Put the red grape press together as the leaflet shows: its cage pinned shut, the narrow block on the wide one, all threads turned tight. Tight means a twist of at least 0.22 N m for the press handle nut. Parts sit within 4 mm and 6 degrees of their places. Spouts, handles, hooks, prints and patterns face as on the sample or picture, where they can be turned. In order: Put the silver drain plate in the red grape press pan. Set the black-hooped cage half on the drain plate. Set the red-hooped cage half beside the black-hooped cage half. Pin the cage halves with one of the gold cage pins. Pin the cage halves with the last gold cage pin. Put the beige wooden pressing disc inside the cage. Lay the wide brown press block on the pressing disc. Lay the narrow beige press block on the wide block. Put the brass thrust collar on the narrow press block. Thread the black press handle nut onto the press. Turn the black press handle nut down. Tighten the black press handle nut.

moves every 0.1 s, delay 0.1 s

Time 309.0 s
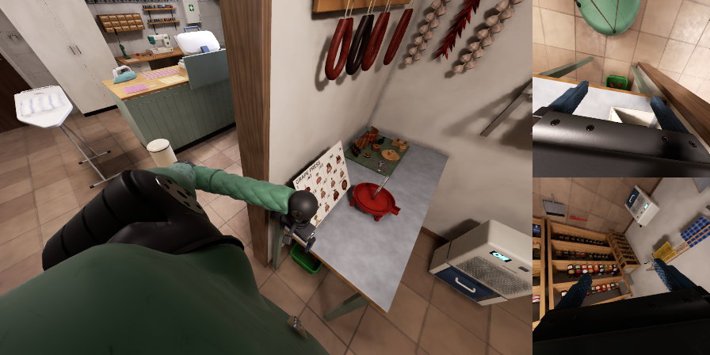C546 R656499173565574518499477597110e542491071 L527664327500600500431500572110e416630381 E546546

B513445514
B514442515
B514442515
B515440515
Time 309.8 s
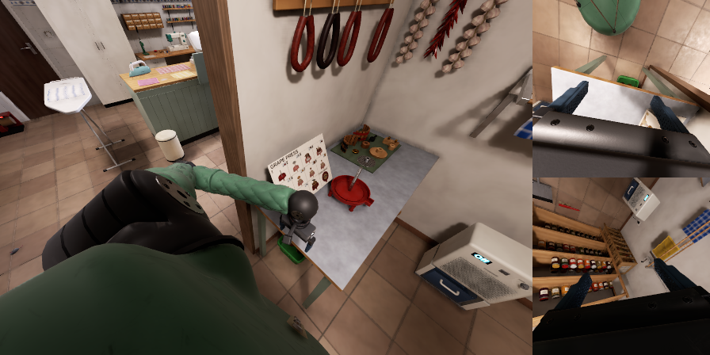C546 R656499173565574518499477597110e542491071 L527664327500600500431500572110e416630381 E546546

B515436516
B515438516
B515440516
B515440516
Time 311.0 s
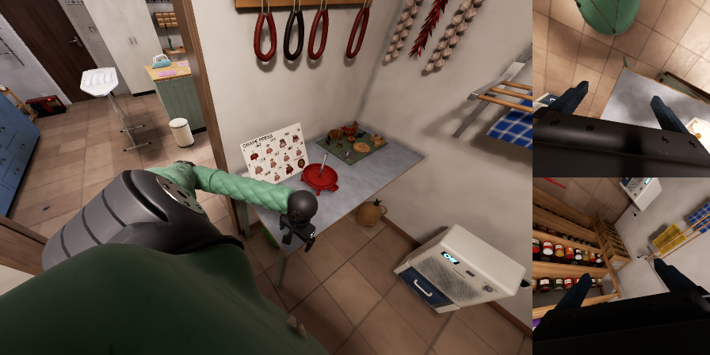C546 R656499173565574518499477597110e543491070 L527664327500600500431500572110e416630380 E546546

B509464509
B508467508
B506472507
B505477506
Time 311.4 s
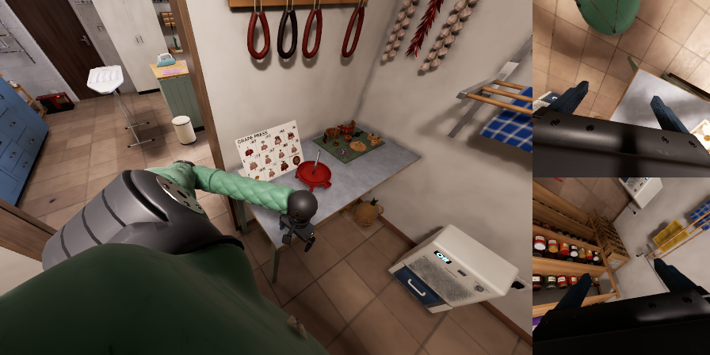C546 R656499173565574518499477597110e541490071 L527664327500600500431500572110e415629381 E546546

B505481505
B504485504
B502489503
B501494502
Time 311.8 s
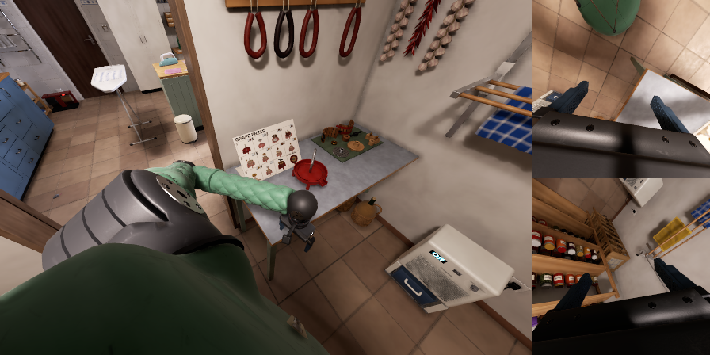C546 R656499173565574518499477597110e541491071 L527664327500600500431500572110e415629381 E546546

B501498501
B503499501
B507497501
B511494502
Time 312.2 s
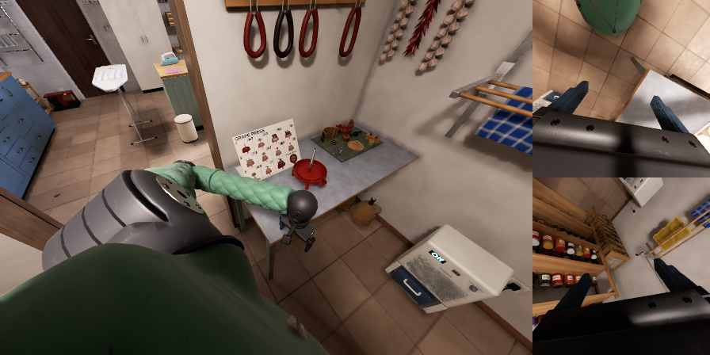C546 R656499173565574518499477597110e541491071 L527664327500600500431500572110e415630381 E546546

B515492504
B519491505
B524489506
B527487506
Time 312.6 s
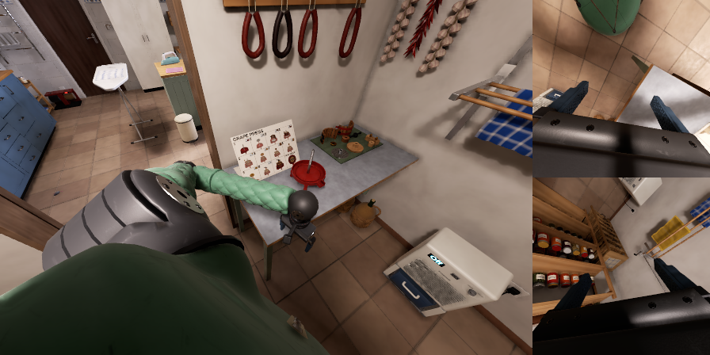C546 R656499173565574518499477597110e544490072 L527664327500600500431500572110e417630382 E546546

B530485507
B533483508
B537482509
B540481510
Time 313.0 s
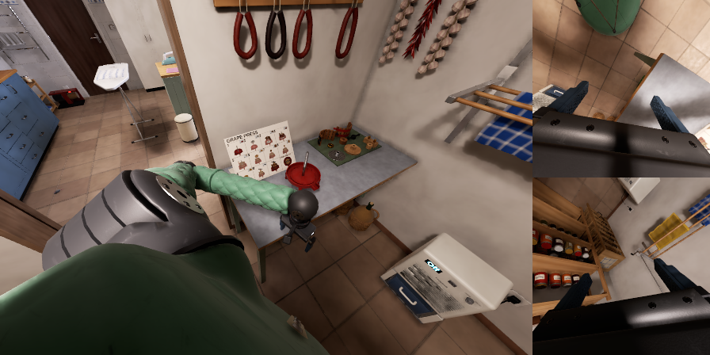C546 R656499173565574518499477597110e545490072 L528664327500600500431500572110e418630382 E546546

B543479510
B546477511
B548477512
B551476513
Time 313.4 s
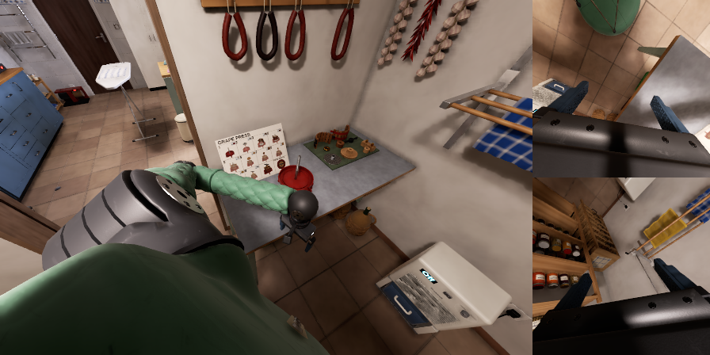C546 R656499173565574518499477597110e542490071 L527664327500600500431500572110e416630381 E546546

B553474513
B553473512
B556473513
R497498498500500500500 B558472514
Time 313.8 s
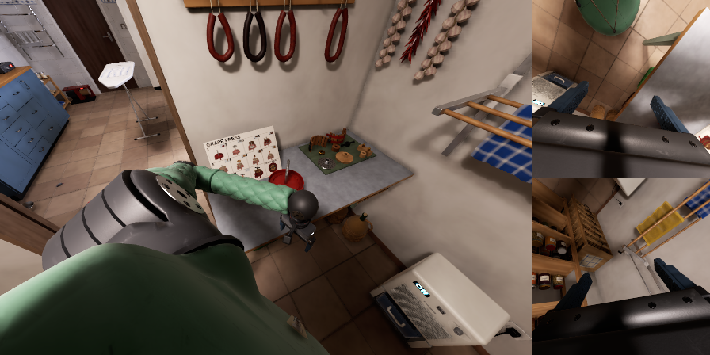C546 R656499173565574518499477597110e542490071 L527664327500600500431500572110e416630381 E546546

B557472514
B558471514
B558472514
B558472514
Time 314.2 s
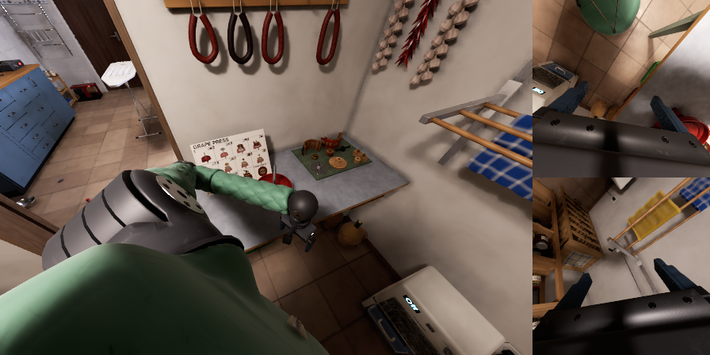C546 R656499173564574518499477597110e542490071 L527664327500600500431500572110e416630381 E546546

B557473514
B557472514
B556473514
B556473513
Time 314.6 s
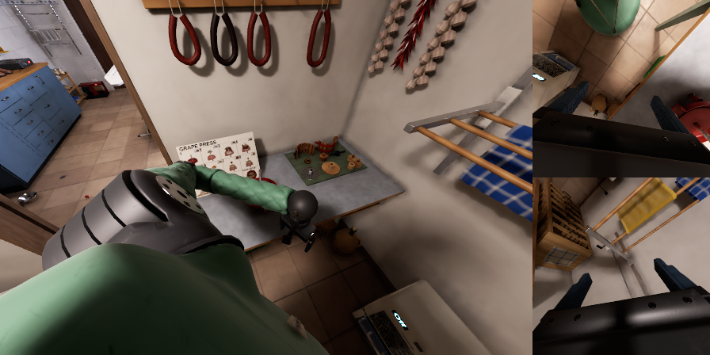C546 R656499173564574518499477597110e541491071 L527664327500600500431500572110e415630381 E546546

B554474513
B553474513
B550476512
B549476511
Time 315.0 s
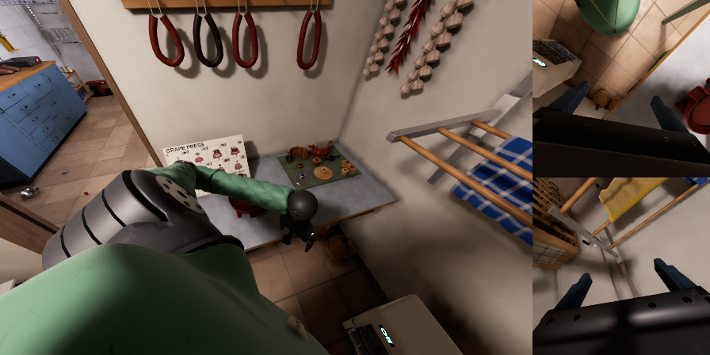C546 R656499173564575518500477597110e541491071 L527664327500600500431500572110e415630381 E546546

B546477511
L499499500 B542479510
R496498499 B541480510
B537482509
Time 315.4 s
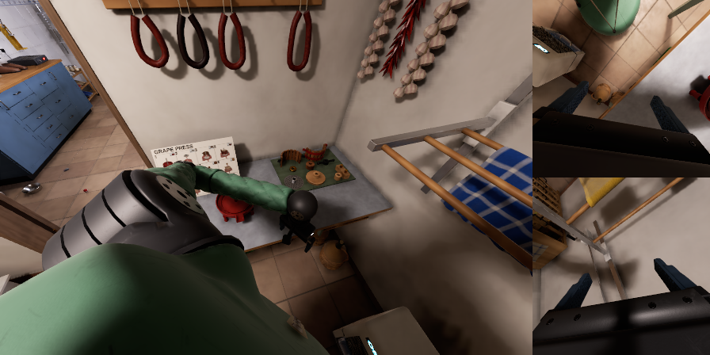C546 R656499173564574518500477597110e540491070 L527664327500600500431500572110e415630381 E546546

B534483509
B531485507
B527487506
B523489506
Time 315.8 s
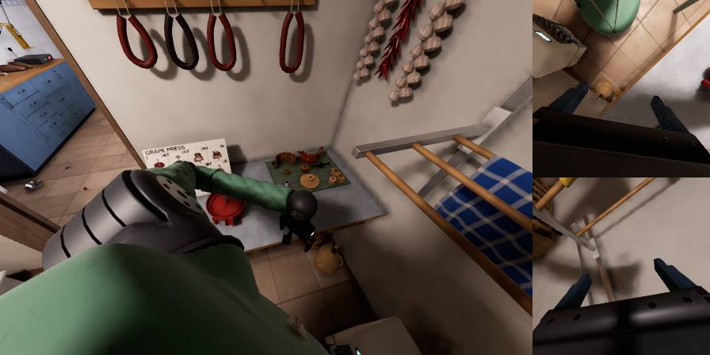C546 R656499173564574518500477597110e540491070 L527664327500600500431500572110e415630381 E546546

B519491505
B515492504
B511494503
B507496502
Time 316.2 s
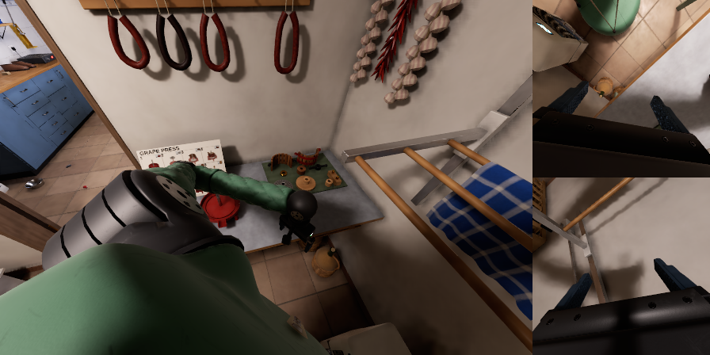C546 R655499172564574518500477597110e540491070 L526664327500600500431500572110e415630380 E546546

hold
hold
hold
hold
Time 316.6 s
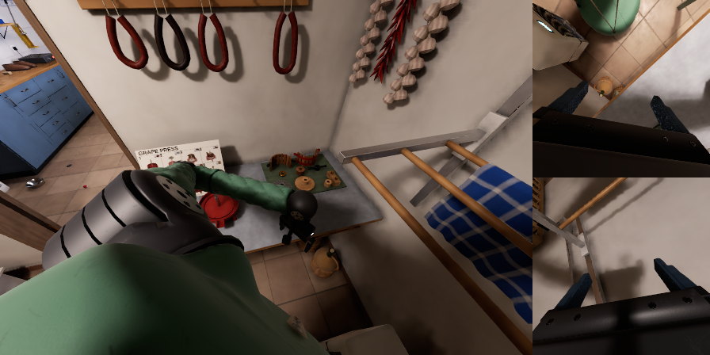C546 R656499173564574518499477597110e540491070 L527664327500600500431500572110e415630381 E546546

hold
hold
L500500505499502501460
L499501511498505502460
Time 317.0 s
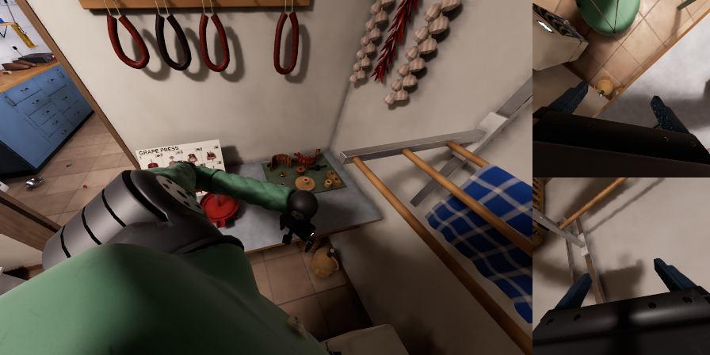C546 R656499173564574518499477597110e542491071 L527664327500600500431500572110e416630381 E546546

L498502520497509503460
L497503526496513505460
L496503532496515506479
L494504534496516507500
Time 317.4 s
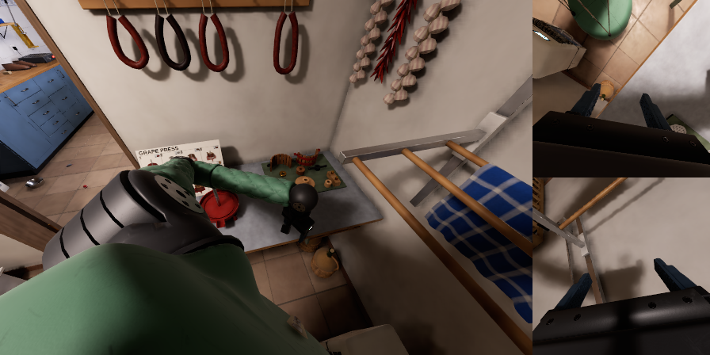C546 R656499173564574518499477597110e541491071 L527665335494600496440500580064e414625384 E546546

L492504535496516507500
L490504535496517508500
L488503534497516508500
L486503535497516508500
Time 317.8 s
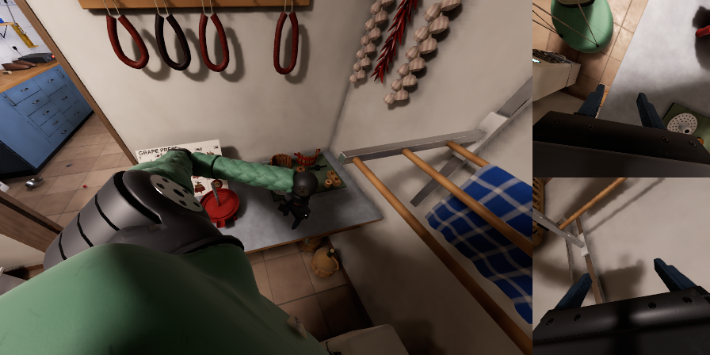C546 R656499173564574518499477597110e541491070 L524667349483598492461500592057e413618387 E546546

L484503535498517508500
L483504535499517508500
L483503535499516509500e501479511
L483503535499516509500e502476513
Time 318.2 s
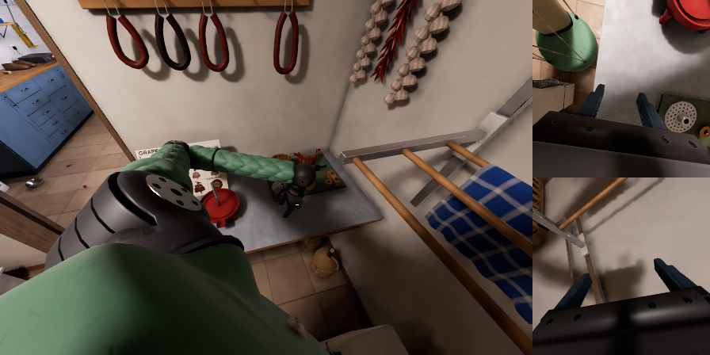C546 R656499173564574518499477597110e541491070 L518669364469595495484500599057e412611390 E546546

L483502536500516509500e501481509
L483503535501517509500
L484503535502517508500
L485503535502517508500
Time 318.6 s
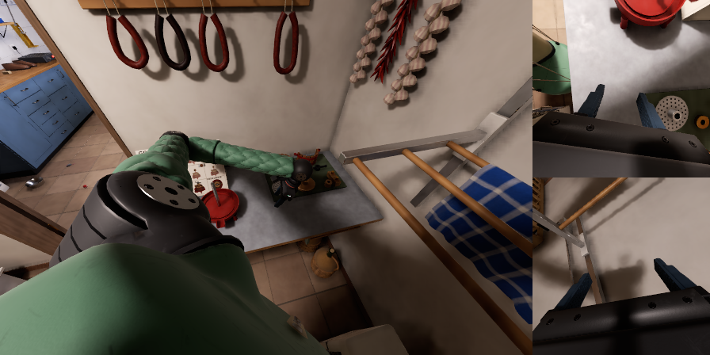C546 R656499173564574518499477597110e541491070 L512671379457590503508500600057e412603394 E546546

L490502534502516508500e507486509
L496502531503516508500e513486511
L503501530503516508500
L509501527504517508500
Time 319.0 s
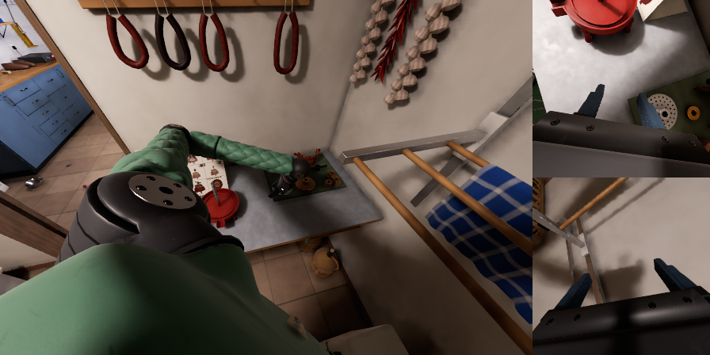C546 R656499173565574518499477597110e541491070 L508672394449584517532500595057e414598397 E546546

L515501526504517508500
L519501524505517508500
L526500522505517507500
L530500520506517507500
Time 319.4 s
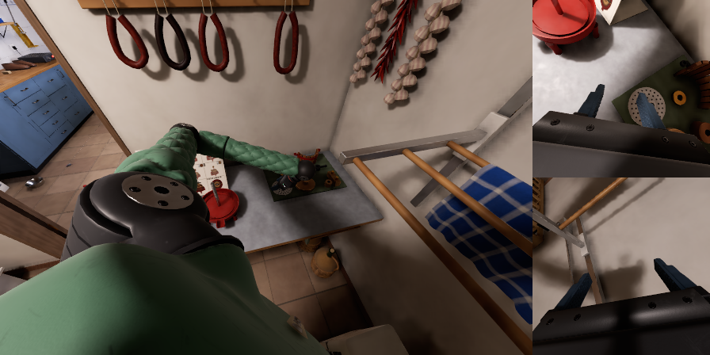C546 R656499173564574518499477597110e541491070 L513674405446577534554501584057e422599399 E546546

L532500518506516506500
L531501517506515505500
L526503515505513504500
L520506512504510503500
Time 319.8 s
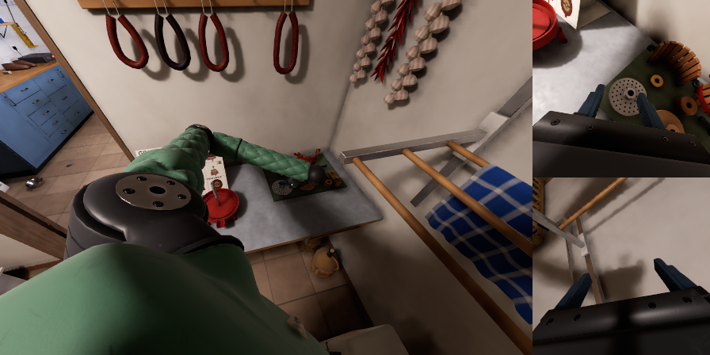C546 R656499172564574518500477597110e540491070 L528675414450567554573500568057e437602402 E546546

L511511506502506502500
L504513502e510504500
L500510500
hold
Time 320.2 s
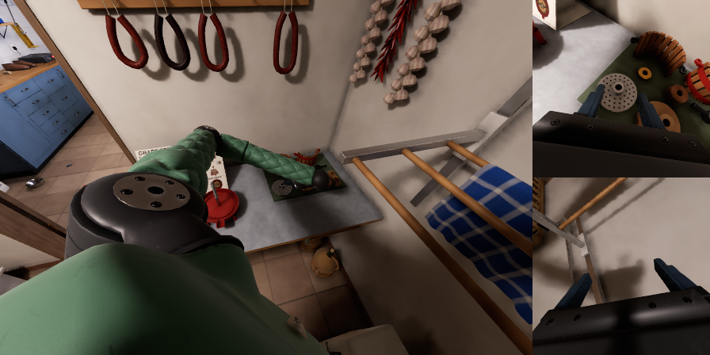C546 R655499172564574518499477597110e540491070 L532679417452564560578501562057e440603402 E546546

hold
hold
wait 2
L499497499
hold
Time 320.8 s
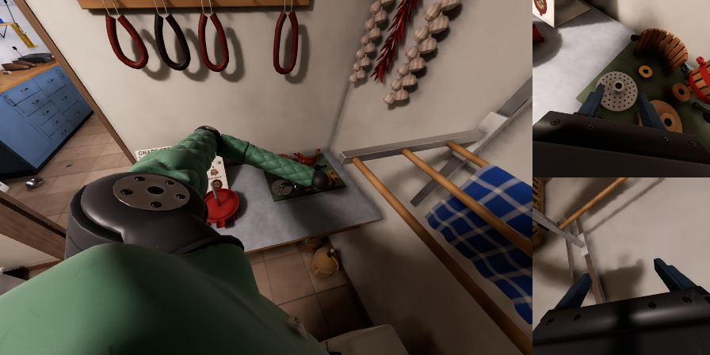C546 R656499172564574518499477597110e540491070 L532680417452564560578500562057e441604402 E546546

L499498499
hold
hold
L498501501501504500500
L496503502500508500500
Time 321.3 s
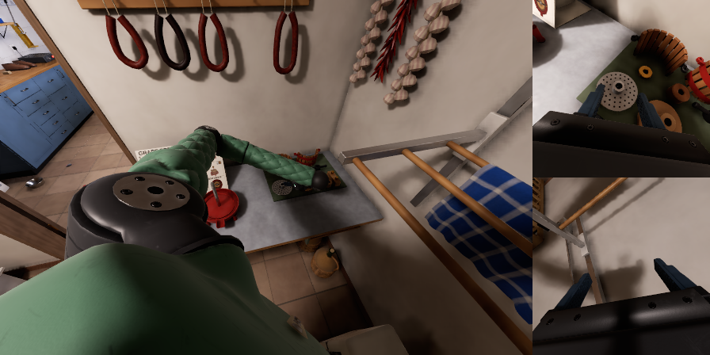C546 R656499172564574518499477597110e540491070 L532680417452564560578500562057e440603402 E546546

L493505503500513500500
L493506504500516500500
L492508504500518500500
L493509504500519499500
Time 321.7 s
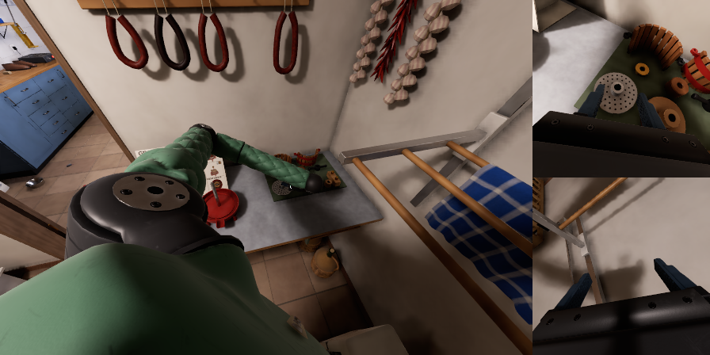C546 R656499172564574518499477597110e540491070 L530682418463564567588501548057e435601402 E546546

L492509504500520499500
L493509504500520500500
L493509504500519500500
L493509504500519500500
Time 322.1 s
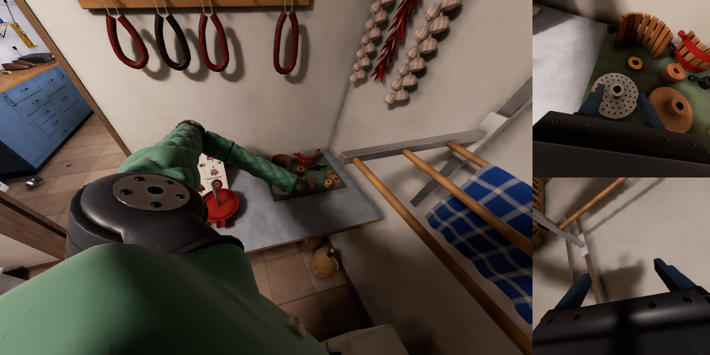C546 R656499172565574518499477597110e541491070 L527687420486564575598500518057e423596401 E546546

L493508502500519499500e479487497
L494508502500517499500
L496510505500512500500
L498513508500507500500
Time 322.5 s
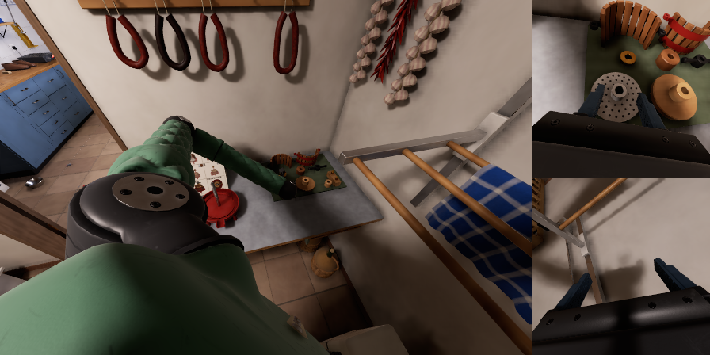C546 R656499173565574518499477597110e541491070 L525690422504564577600500495057e416592400 E546546

L500514510
L500514510500501500500
L501513510
L501511508
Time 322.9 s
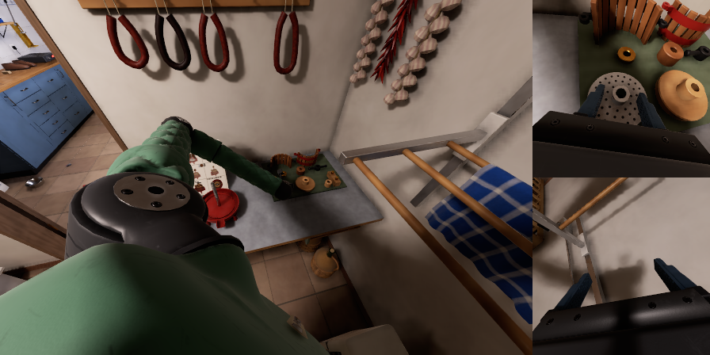C546 R656499173565574518499477597110e541491070 L525697426509564576599500489057e416593399 E546546

L500506504
hold
hold
R499499498 L499498499500500500460
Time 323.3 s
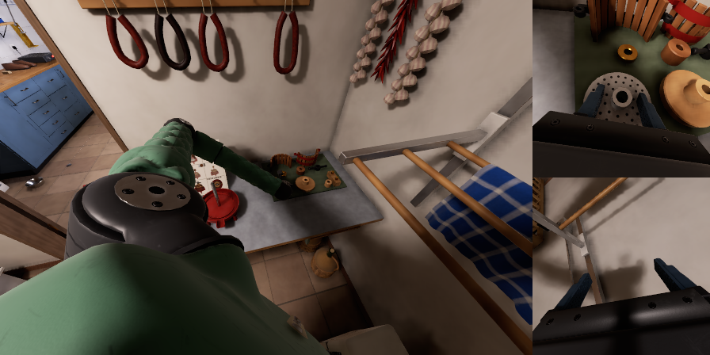C546 R656499173565574518499477597110e541491070 L525700428509564576599500488057e417594399 E546546

L500498499500500500460
L500499500500500500460
L500499500500500499465
hold
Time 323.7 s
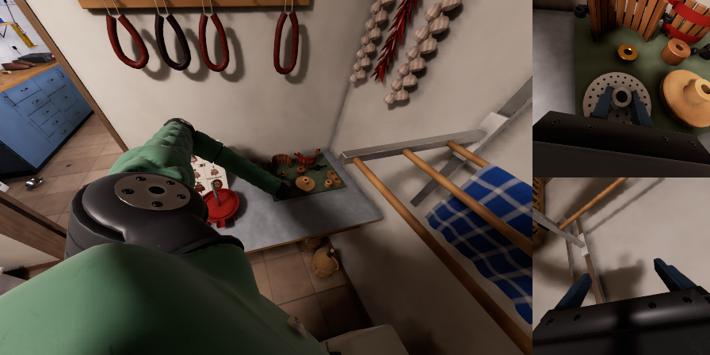C546 R656499173565574518499477597110e541491070 L525700428509564576599500488031e417594399 E546546

hold
L499489499
L498478499501501500500
L495465498501503500500
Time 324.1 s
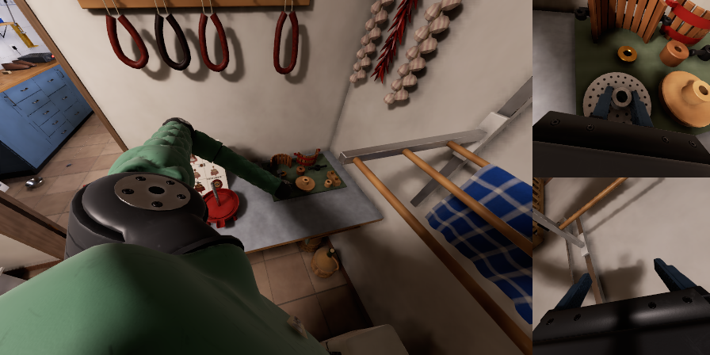C546 R656499173564574518499477597110e541491070 L525698428509564576599500488031e416594399 E546546

L492457495500505500500
L485452493500509500500
L478452491500512500500
L470457489500514500500
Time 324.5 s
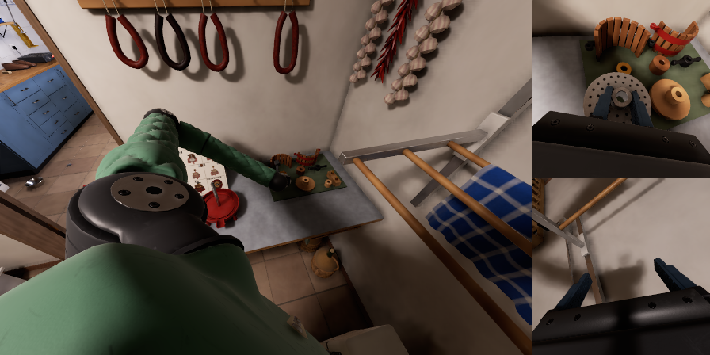C546 R656499172565574518499477597110e541491070 L520681426516564575598500478031e406584397 E546546

L464462488500515500500
L458469488501515500500
L455474487501514500500
L453477487500514500500
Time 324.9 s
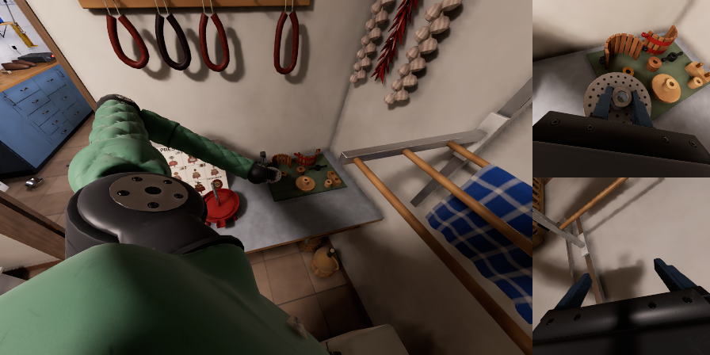C546 R656499173565574518499477597110e542491070 L505666422532564570591500459031e383568387 E546546

L454478487500514500500
L452478486500514500500e452460453
L453479486500514500500
L452478486500514500500
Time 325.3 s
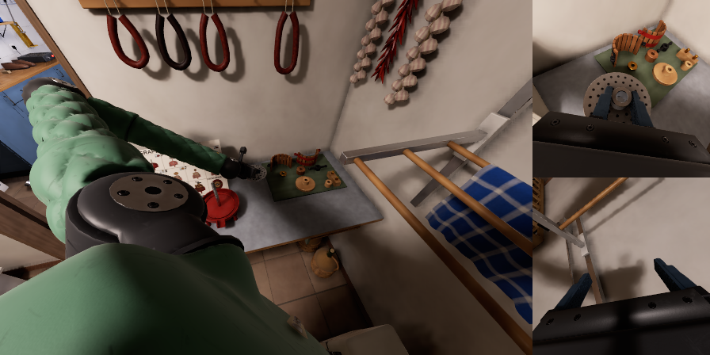C546 R656499173565574518499477597110e542491070 L486658417545564562581500441031e363551370 E546546

L453479486500514500500
L453478486500513500500
L453478486500513500500
L452478486500514500500
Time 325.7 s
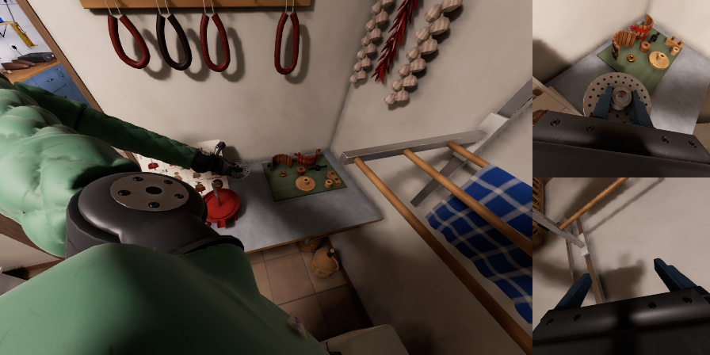C546 R656499173565574518499477597110e543490071 L466649411557564552567500426031e348534349 E546546

L451478486500514500500
L451478487500514500500
L452479486500514500500
L453481484500515500500e486493448
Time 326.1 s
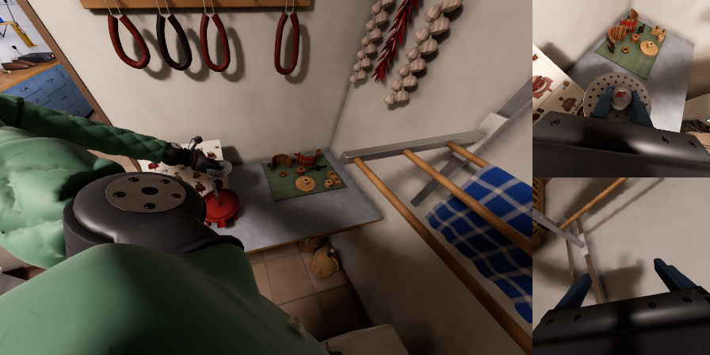C546 R656499173565574518499477597110e543491071 L446640406566564539551500414031e339524325 E546546

L453485480500515500500e488495450
L457493474500516500500e490500456
L462501468500516500500e492504462
L471508467500514500500e494506472
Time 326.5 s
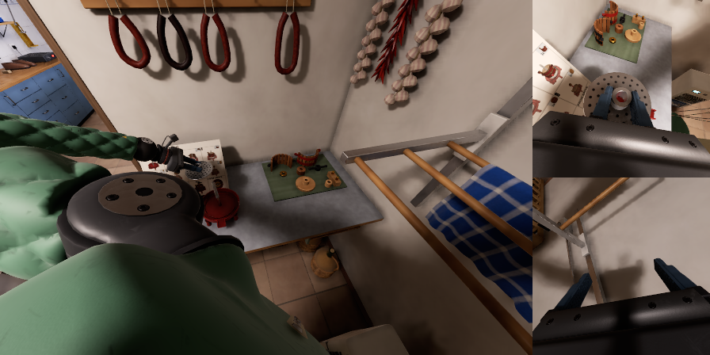C546 R656498173565574518499477597110e543490071 L425636395574564521528500404031e332522300 E546546

L480512469500511500500
L489512478500508500500
L495509485500505500500
L499504493
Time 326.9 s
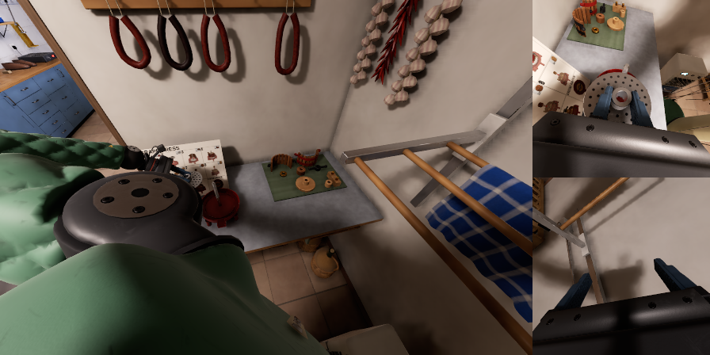C546 R657499173565574518499477597110e544490072 L418641385576564512516500401031e331525295 E546546

L501500498500501501500
hold
hold
hold
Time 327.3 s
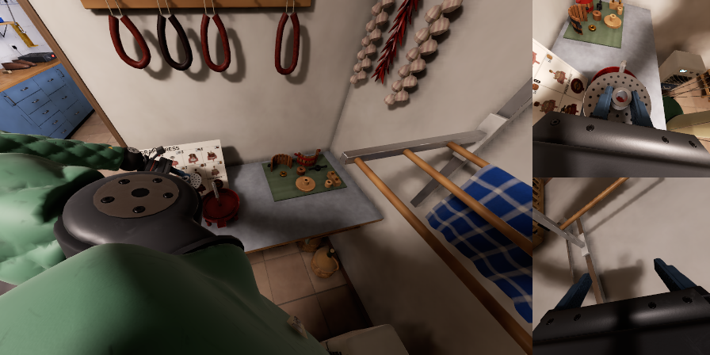C546 R656499173565574518499477597110e543490071 L418642384576564511514500401031e331524294 E546546

hold
L502499500
L503499501
L504499501
hold
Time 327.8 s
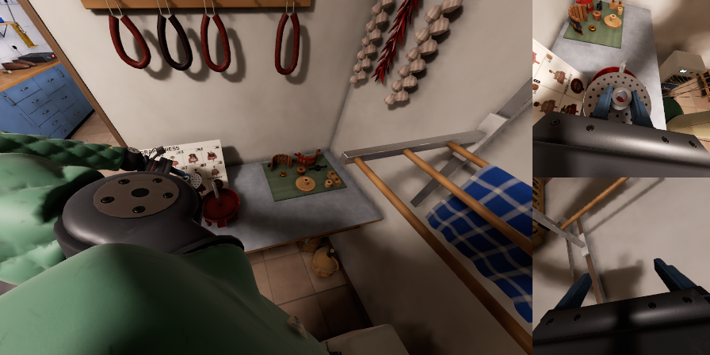C546 R656499173565574518499477597110e543490071 L418642384576564511514500401031e331525295 E546546

hold
L501498500
L504498500
L513498502
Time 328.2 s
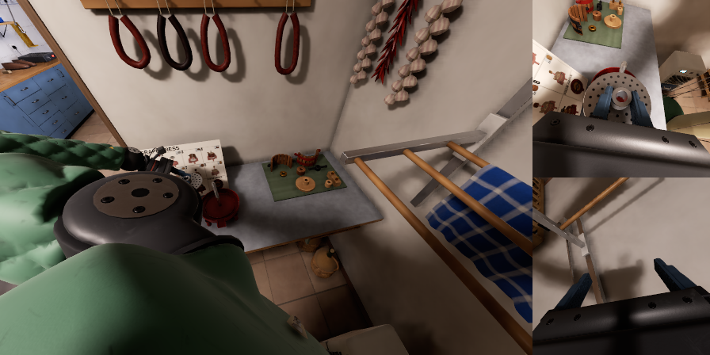C546 R656499173565574518499477597110e543490071 L418642384576564511514500401031e331525295 E546546

L525498504
L535498506
L540498506
L542498506
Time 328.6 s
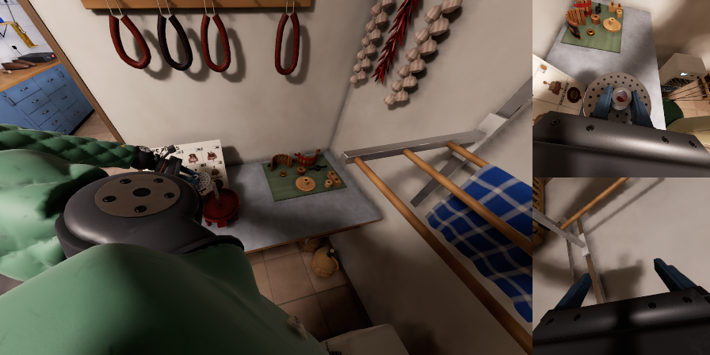C546 R657499173565574518499477597110e544490071 L431642386576564511514500401031e333525304 E546546

L540499506500500499500
L530502504
L517505502
L508508500
